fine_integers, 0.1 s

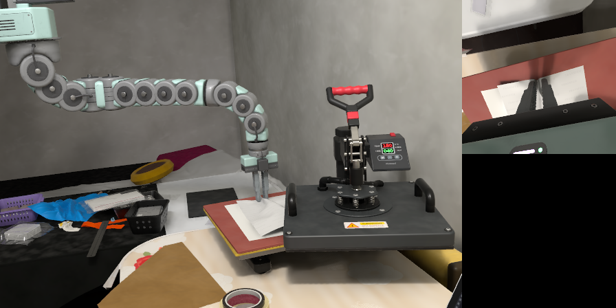R 761 -154 868, 1 0 -100, 100 6 1, 14. Base. Camera 399 -1590 1382, 18 95 -24, 98 -20 -8
76098,-15443,86759,21498,22858,58,1387,0,0,0

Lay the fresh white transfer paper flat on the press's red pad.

75874,-15454,86459,21497,22858,59,5387,-6,24,-1
